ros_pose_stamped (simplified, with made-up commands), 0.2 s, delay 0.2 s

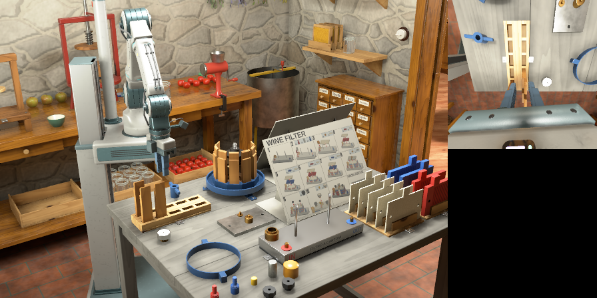R 150 -480 187, 0 0 -100, 52 -85 0, 26. Base. Camera 200 -2069 882, 9 93 -37, 99 -11 -2
pose: {position: {x: 0.1500, y: -0.4803, z: 0.1867}, orientation: {x: -0.963, y: -0.271, z: 0.001, w: 0.002}}
gripper: {position: 0.0260}
base: {forward: 0.0000, left: 0.0000, turn_left: 0.000}

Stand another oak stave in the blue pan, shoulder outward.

pose: {position: {x: 0.1361, y: -0.4963, z: 0.1809}, orientation: {x: -0.974, y: -0.229, z: 0.000, w: 0.003}}
